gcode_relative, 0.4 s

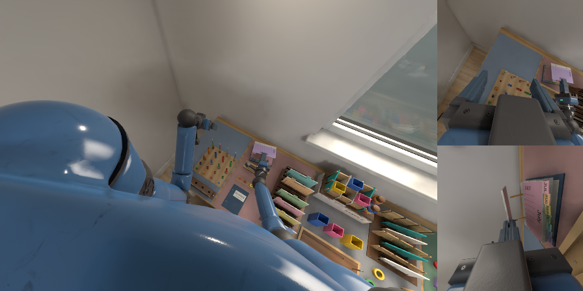R 609 -48 858, 97 10 -24, -24 -2 -97, 2. L 510 300 1083, 57 0 -82, 13 -99 9, 94. Base. Camera 92 30 1695, 47 22 -86, 43 -90 0

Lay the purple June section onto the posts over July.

T1 G91 G1 X0.0 Y0.2 Z-1.9 A0.0 B0.0 C0.0 S0.0
